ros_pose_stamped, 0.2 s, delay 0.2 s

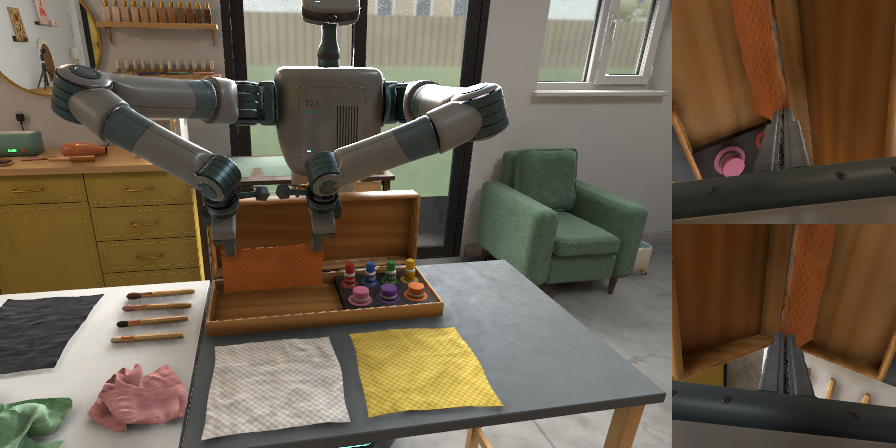R 371 -283 157, -55 -1 -83, 83 0 -55, 2. L 368 -74 157, -55 0 -84, -84 -1 55, 2. Base. Camera 1376 -187 600, -92 15 -36, 15 99 1
right_pose: {position: {x: 0.3714, y: -0.2829, z: 0.1566}, orientation: {x: -0.675, y: -0.679, z: 0.205, w: 0.202}}
right_gripper: {position: 0.0023}
left_pose: {position: {x: 0.3683, y: -0.0740, z: 0.1571}, orientation: {x: 0.682, y: -0.674, z: -0.201, w: 0.202}}
left_gripper: {position: 0.0024}
base: {forward: 0.0000, left: 0.0000, turn_left: 0.000}

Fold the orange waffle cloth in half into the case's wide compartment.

right_pose: {position: {x: 0.3518, y: -0.2838, z: 0.1453}, orientation: {x: -0.672, y: -0.677, z: 0.214, w: 0.211}}
right_gripper: {position: 0.0000}
left_pose: {position: {x: 0.3492, y: -0.0738, z: 0.1460}, orientation: {x: 0.679, y: -0.670, z: -0.214, w: 0.212}}
left_gripper: {position: 0.0000}
